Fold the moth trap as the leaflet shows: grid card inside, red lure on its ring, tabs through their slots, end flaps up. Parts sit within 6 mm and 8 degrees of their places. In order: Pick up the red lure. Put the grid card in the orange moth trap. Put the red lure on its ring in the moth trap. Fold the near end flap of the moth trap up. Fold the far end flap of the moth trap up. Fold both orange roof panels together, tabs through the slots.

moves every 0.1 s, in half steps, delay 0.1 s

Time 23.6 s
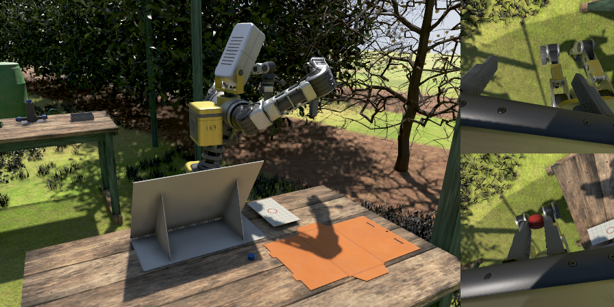C519 R594586639500600500521500402021e579541567 L548595711500600500501500400110e493552756

B525500511
B515500507
hold
B500500497
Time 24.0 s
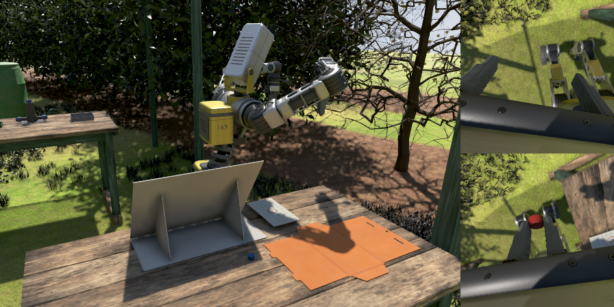C519 R602586646500600500524500403021e592541575 L555595716500600499504500400110e499552760

B500500489
L502500499 B501500481
B501500473
R501500497 L501500497 B501500465
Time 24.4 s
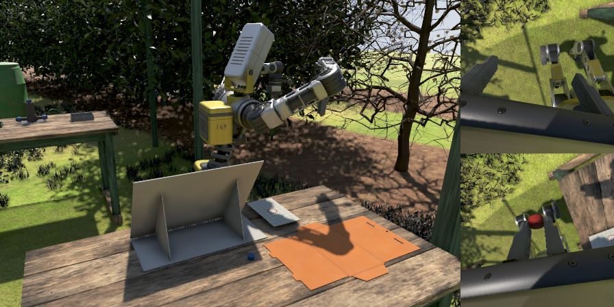C519 R602586642500600500520500402021e591541572 L558595714500600500500500400110e503552760

B501500458
B501500452
B501500446
B502500440
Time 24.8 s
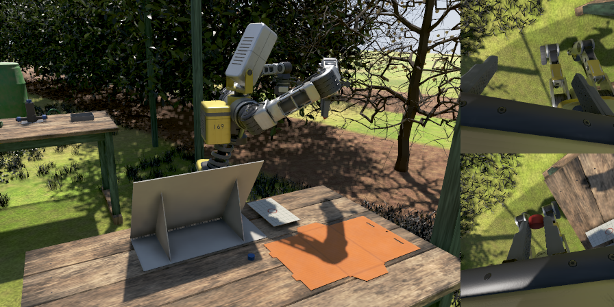C519 R602586627500600500507500400021e582541561 L568595705500600500486500401110e519552759

R499500498 B502500434
L502500499 B501500430
B501499426
B502499423
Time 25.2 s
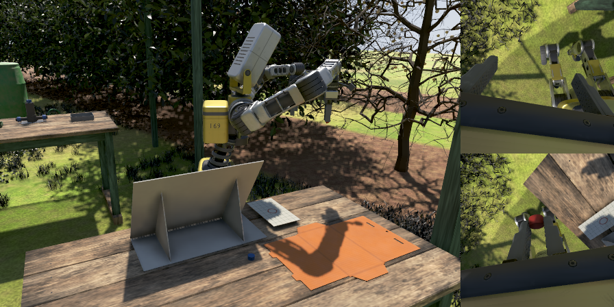C519 R599586606500600500486500401021e566542546 L581595689500600500466500406110e543552752

B502500421
B501500419
B501500418
B502500418
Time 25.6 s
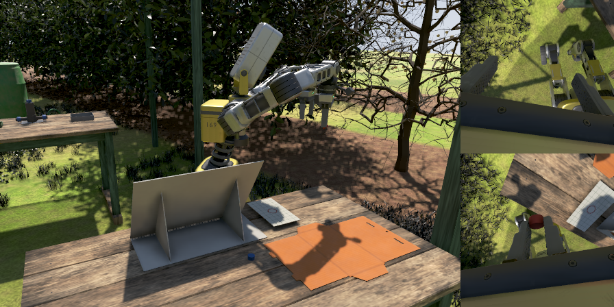C519 R589586583500600500463500407021e543542532 L592595667499600500444500417110e571552738

B502500419
B502500420
B501500423
B501500426
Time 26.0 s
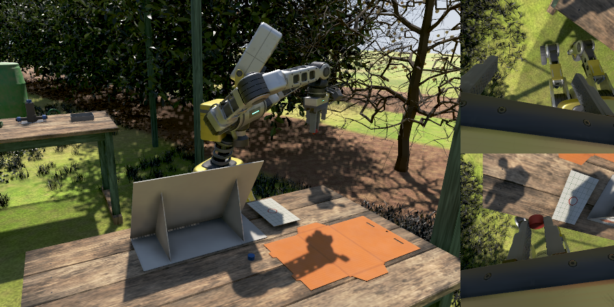C519 R574586562500600500441500419021e517542524 L598595643499600500426500433110e595552717

B501500429
B502500434
B502500439
B501500445
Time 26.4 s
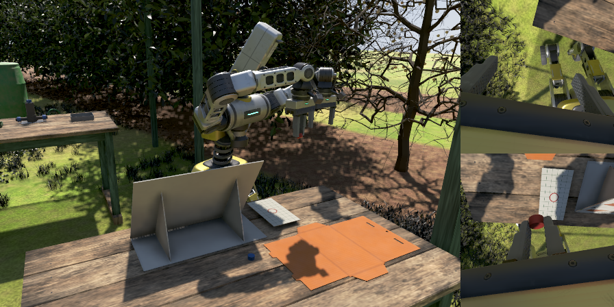C519 R557586548500600500425500434021e493542523 L598595622500600500413500450110e610552694

B501500451
B501500457
B501500464
L501500502 B500500472
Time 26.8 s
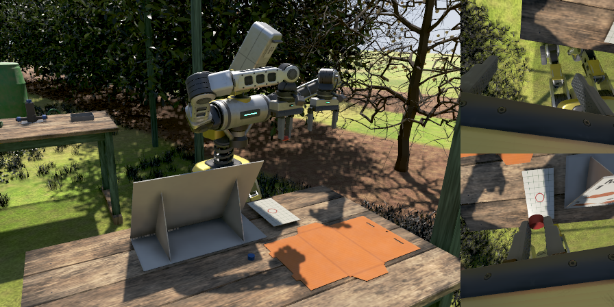C519 R544586540500600500416500445021e476542525 L595595607500600500407500464110e619552676

R501500502 B500500480
B500500487
R503500501
hold
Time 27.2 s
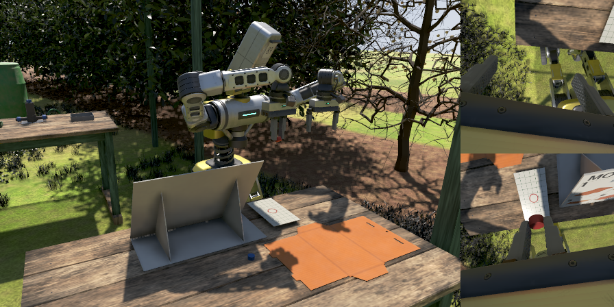C519 R539586538500600500413500450021e469542527 L593595603500600500405500469110e621552668

L501500502
hold
hold
L481526478489494510462
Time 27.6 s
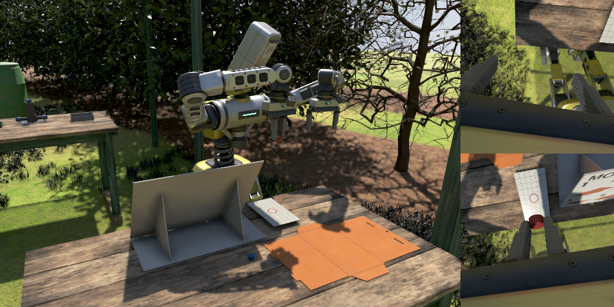C519 R540586538500600500414500450021e469541527 L594595603500600500405500469110e621552669

L459552455476486520500
L449566442466480527500
L446570437460478532500
L446570435458476533500
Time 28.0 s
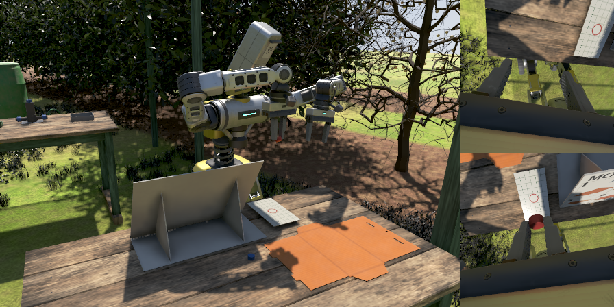C519 R540586538500600500414500450021e469541527 L585606593486597480411479460072e623557669

L446568437456476534500e509548509
L446566437456476534500e510546507
L448564440456476534500e510552498
L455558450461478531500
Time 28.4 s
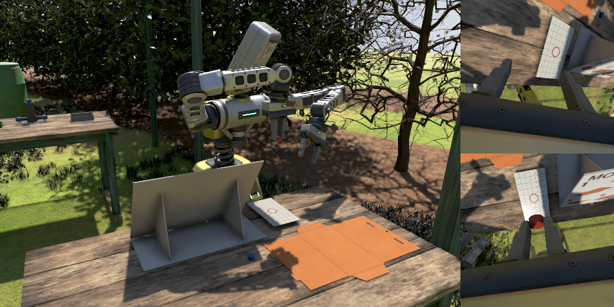C519 R539586538500600500414500450021e469541527 L574621578472580447427446458072e625568670

L461548459467482529500e508572488
Re498500501 L465544461470486525500e503588488
L469542466472486522500
L471540467474486521500
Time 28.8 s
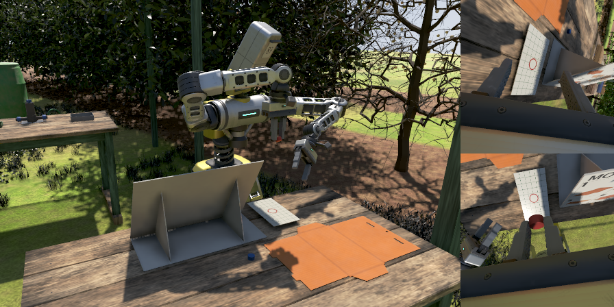C519 R539586538500600500414500450021e469541527 L566632569466558426445424466072e627583667

L472538469474484521500
L473540471474484521500
L476540472474486521500
L478542475475486518500
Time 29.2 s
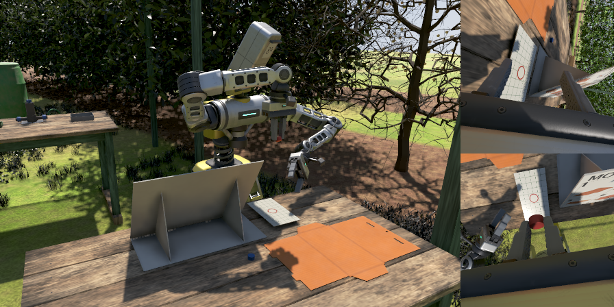C519 R540586538500600500414500450021e469541527 L560641562468537413460411477072e622607667

L480544481482488513500
L483542486490494507500
L488526492
hold
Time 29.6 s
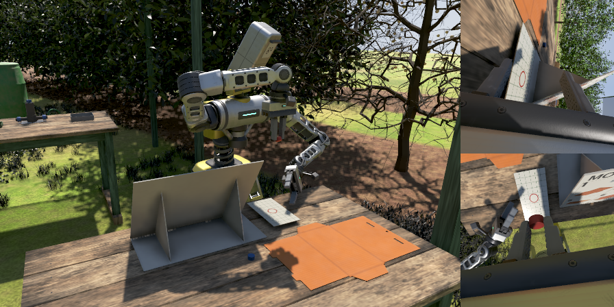C519 R540586538500600500414500450021e469541527 L556649558471524407469406485072e610627670

L500500500500498500500
hold
hold
L489510496
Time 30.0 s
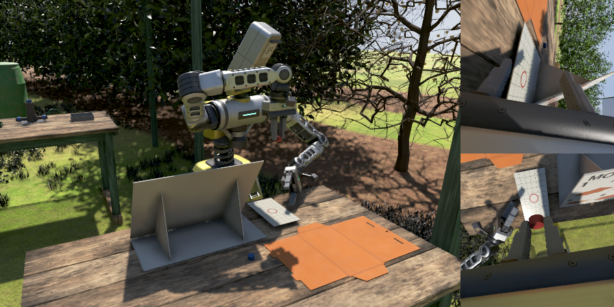C519 R540586538500600500414500450021e469541527 L556650558472524407469406485072e608629670

L481518491e489516485
L480516490
L483510492
L483506492
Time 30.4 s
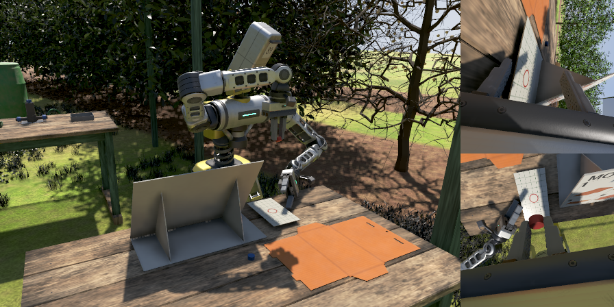C519 R540586538500600500414500450021e469541527 L552652556472524407469406485072e607631668

L483502492
L484500494
L487500495
hold
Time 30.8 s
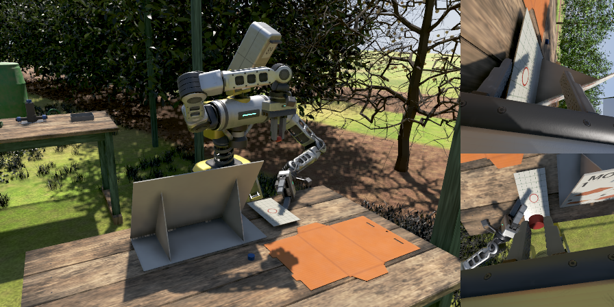C519 R540586538500600500414500450021e469541527 L549653555472524407469406485072e605634666

L497500499
hold
hold
L500500500500500500460
L500500500500500500460
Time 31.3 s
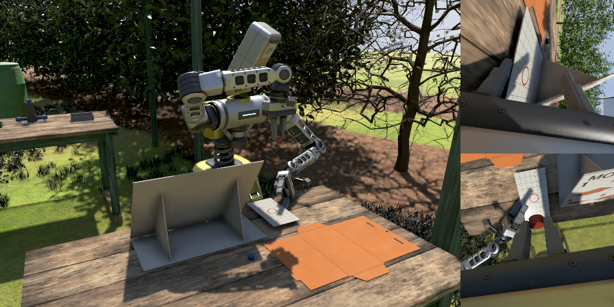C519 R540586538500600500414500450021e469541527 L548653554472524407469406485072e604634665

L500500500500500500460
L500500500500500500468
hold
hold
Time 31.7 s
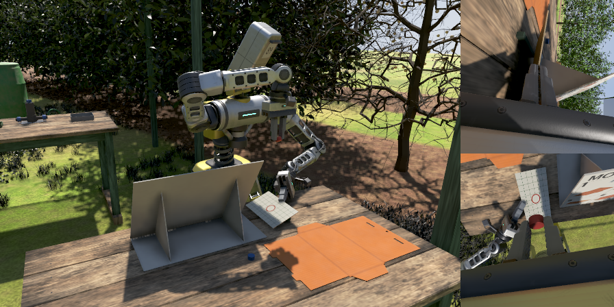C519 R540586538500600500414500450021e469541527 L548653554472524407469406485001e604634665

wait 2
L500486500
L500470500
L500452500
L500442500
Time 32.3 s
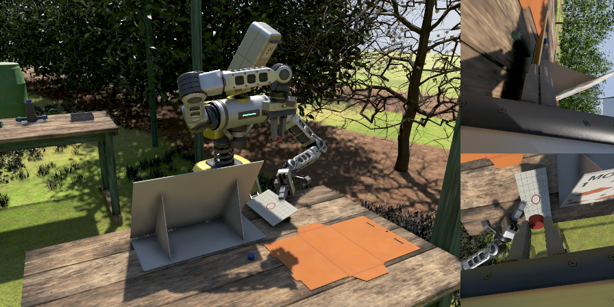C519 R540586538500600500414500450021e469541527 L548650554472524407469406485001e605633664

L500460500e519476484
hold
hold
hold
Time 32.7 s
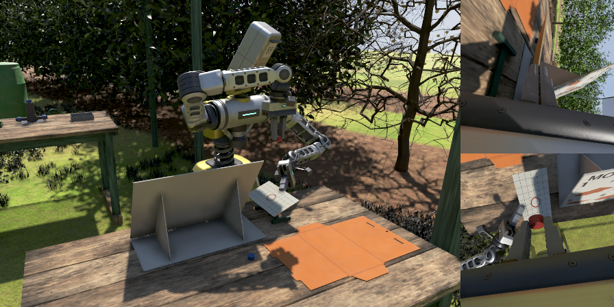C519 R540586538500600500414500450021e469541527 L548642554472525407469406484001e609628661

L520492476
L540486448
L554486431501500497500
L560492426
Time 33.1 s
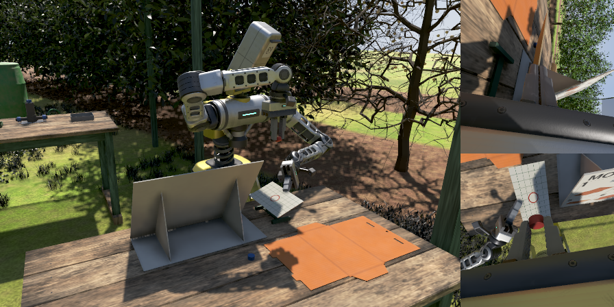C519 R539586538500600500414500450021e469541527 L553640549472524407469406485001e611626658

L561496423501500497500e523454445
L561498423
L563500422501500497500
L561502423503500497500
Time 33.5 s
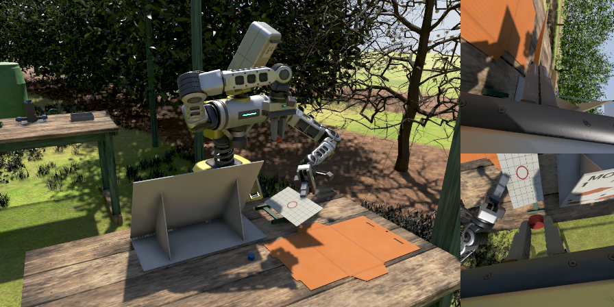C519 R540586538500600500413500450021e469541527 L566639532472526407467407484001e616617646

L563504422
L561508423501500497500
L560510424
L559512427501498497500
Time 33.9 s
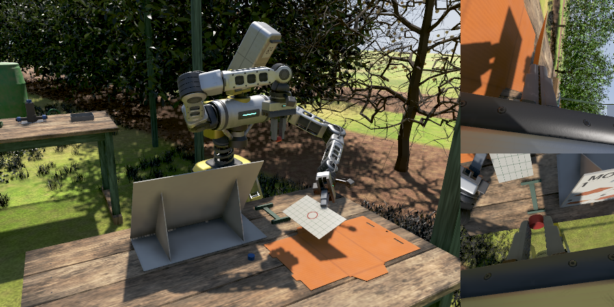C519 R540586538500600500414500450021e469541527 L580640516472527408466408483001e617608633

L552516436503498497500
L544520447
L535524462
L522526477
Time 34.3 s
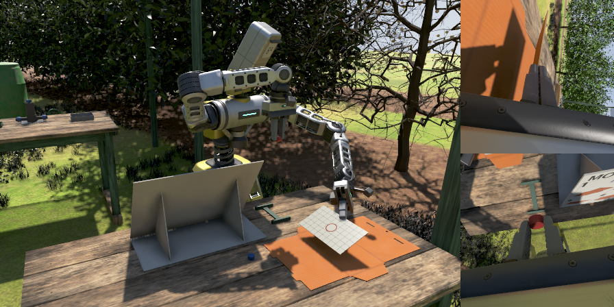C519 R540586538500600500414500450021e469541527 L592644502473529408464408482001e612602619

L510518489
L503506497
hold
hold
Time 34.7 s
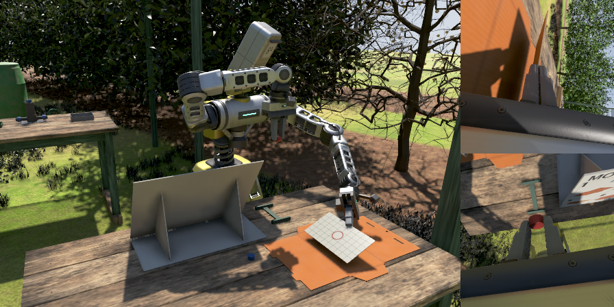C519 R540586538500600500414500450021e469541527 L595647498473529408464408482001e608603615

L502512499
L503524501
L499524503
L500516500
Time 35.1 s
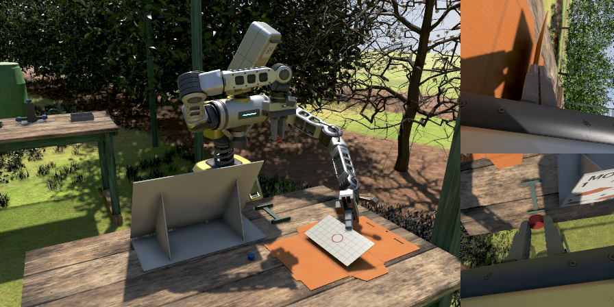C519 R540586538500600500414500450021e469541527 L595650499474529408464409482001e607605615

L500512500
L500508500
L500504500
hold
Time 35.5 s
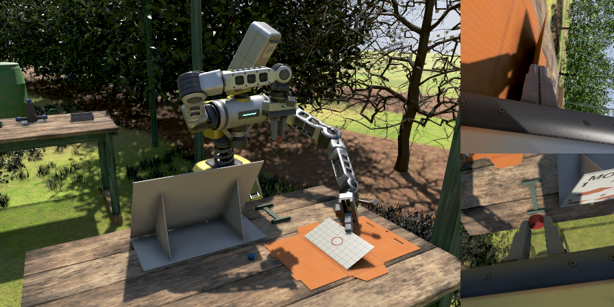C519 R540586538500600500414500450021e469541527 L595653499474529408464409482001e606606615

hold
L500500500500500500540
L500500500500500500540
L500500500500500500540
L500500500500500500534
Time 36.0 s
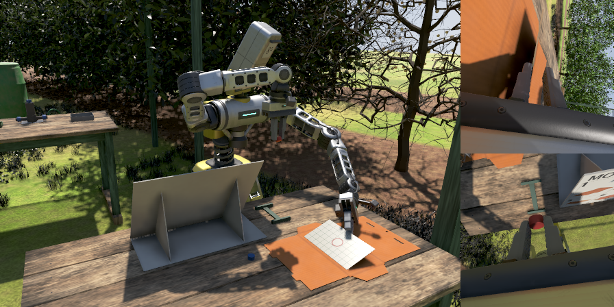C519 R540586538500600500414500450021e469541527 L595653499474529408464409482033e606607615

hold
hold
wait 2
L505500502
L511500504
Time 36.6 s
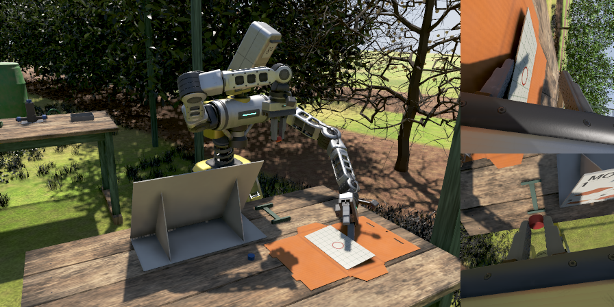C519 R540586538500600500414500450021e469541527 L595653499474529408464409482067e606607615

L517500508
L520498510
L526490512
L531478514
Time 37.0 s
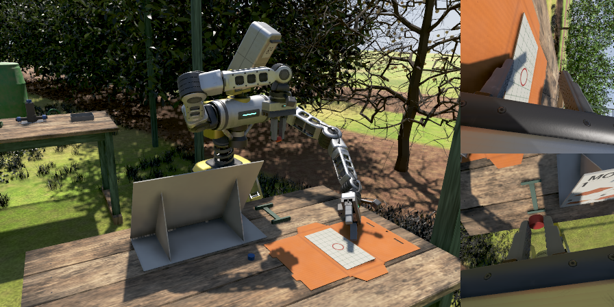C519 R540586538500600500414500450021e469541527 L599653500474529408464409482067e607606616

L531458514
L527446512
L514462507
L503486503
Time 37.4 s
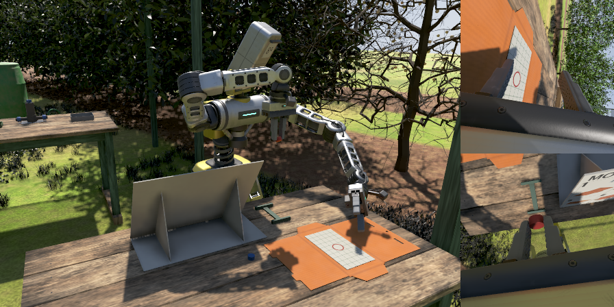C519 R540586538500600500414500450021e469541527 L605644503474529408464409482067e613599620

hold
hold
L500494480502492490500
L498490463502482481500
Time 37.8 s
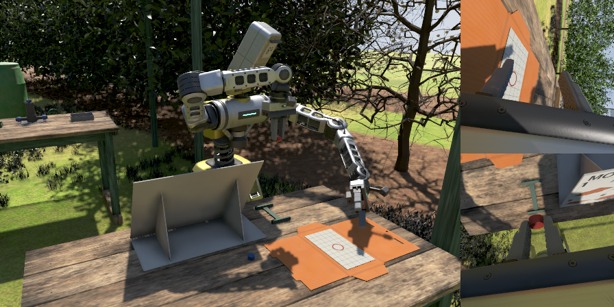C519 R540586538500600500414500450021e469541527 L606643503475529408463409481067e613598620

L491490462507480477500
L489496472513482476500
L485498478519486474500
L478504486525490473500
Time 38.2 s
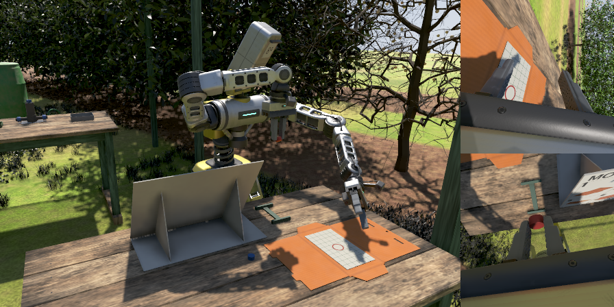C519 R540586538500600500414500450021e469541527 L604641496493539408452418469067e610594614

L469508499531494472500
L467514511534496473500
L476512515530498479500e420412451
L483510516524500485500e444446473
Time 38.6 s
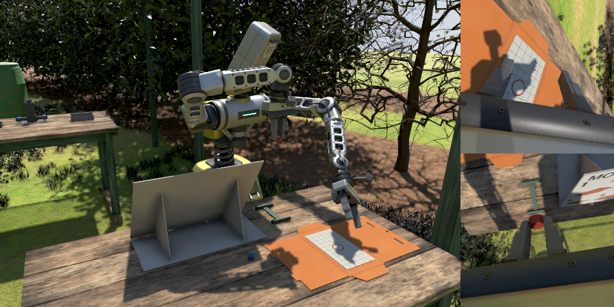C519 R539586538500600500414500450021e469541527 L597643496506559420439439450067e599573601

L483510516521504488500e467472486
L479514516522504490500e479486492
L470516525528506489500e494498496
L451526542540514486500e510514502
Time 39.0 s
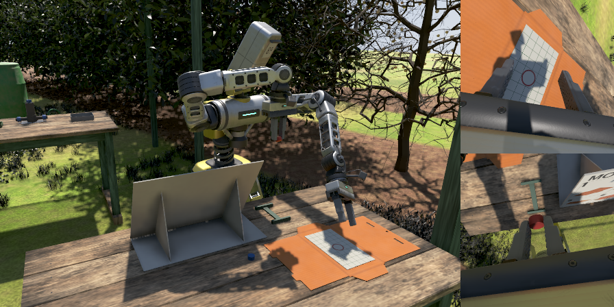C519 R540586538500600500414500450021e469541527 L593645499511571431433454442067e590565597

L441534558548522484500e517528503
L442534564550524484500e510536498
L448532564546526485500e500530496
L455530560541524490500
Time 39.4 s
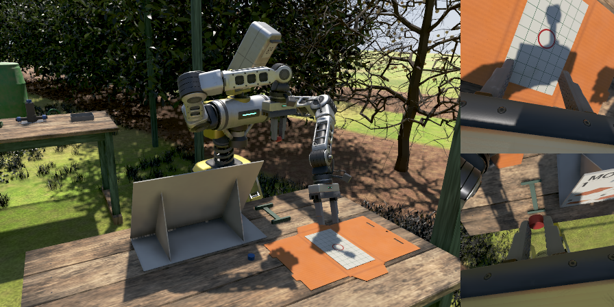C519 R540586538500600500414500450021e469541527 L581652511510590458420482443067e592570597

L461526553534522493500
L468520546529518496500
L478512532521512497500
L489506514511506499500
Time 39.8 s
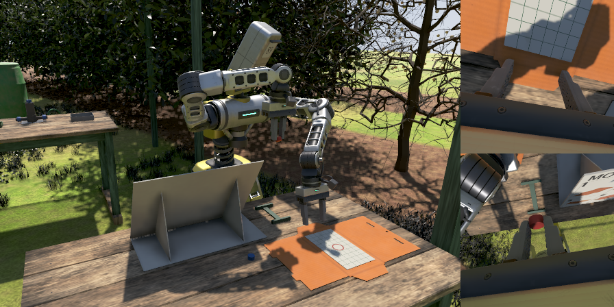C519 R539586538500600500414500450021e469541527 L572657522510597479412499453067e590573595

L497502503
hold
hold
L502518499
L502534499
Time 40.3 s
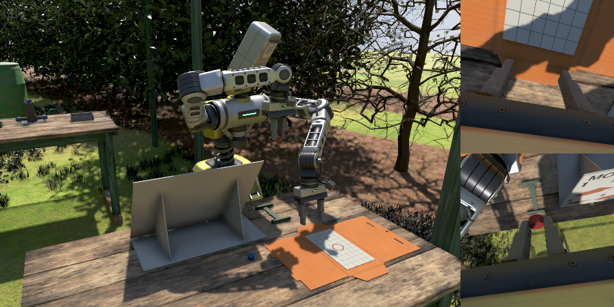C519 R540586538500600500414500450021e469541527 L571657523509598482411500455067e589574595

L500534500
L501524502
L501514513
L505506524
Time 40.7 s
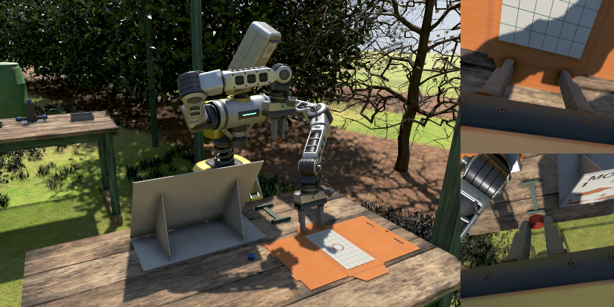C519 R540586538500600500414500450021e469541527 L572663523509598482411500455067e588578594

L510508541500500500500e527478516
L519508555e540478525
L529508568e554486537
L537508571e557488542
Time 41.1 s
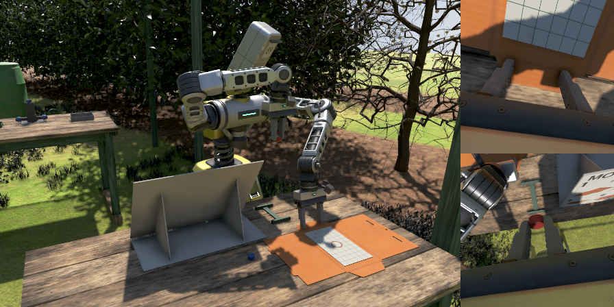C519 R539586538500600500413500450021e469541527 L573663530510598480411500455067e594574598

L542508567e553490544
L542508558e555508547
L538508544
L530506532
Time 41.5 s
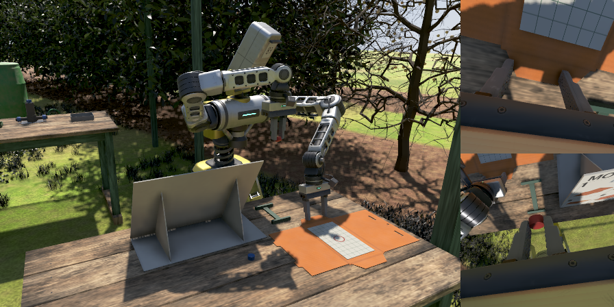C519 R539586538500600500414500450021e469541527 L581663543509598480411500455068e606572608

L519506518
hold
hold
hold
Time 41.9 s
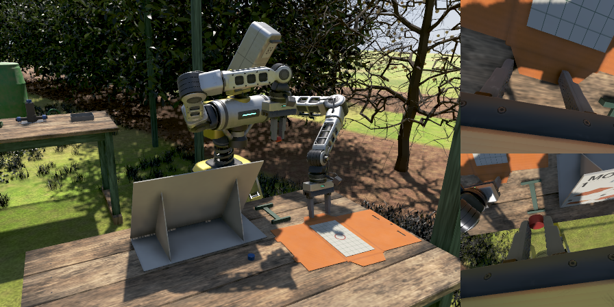C519 R539586538500600500414500450021e469541527 L585664547508598480411499455068e609572612

L503494503502500499460
L506482499501500497460
L516472482498500496460
L525470464497500497465
L541476446491500495500
